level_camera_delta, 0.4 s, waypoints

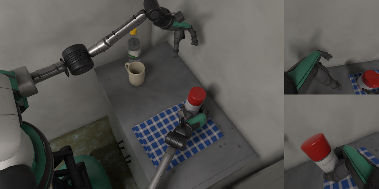R 220 814 454, -4 46 89, 100 0 4, 59, tips 16 6 124, 21 80 125, 4 82 126, -12 81 122, -27 76 109. L 171 617 608, 25 91 -33, -76 -3 -65, 92, tips 15 7 124, 24 -100 126, 6 -100 126, -10 -40 66, -21 -39 59. Camera 879, 0 84 54, 100 0 0

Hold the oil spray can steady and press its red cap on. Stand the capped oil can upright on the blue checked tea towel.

R500501500500500500506t500497500i500504500m500503500r501503500l500505500 L500500500500500500499t500499500i500501500m500501500r500500500l500500500
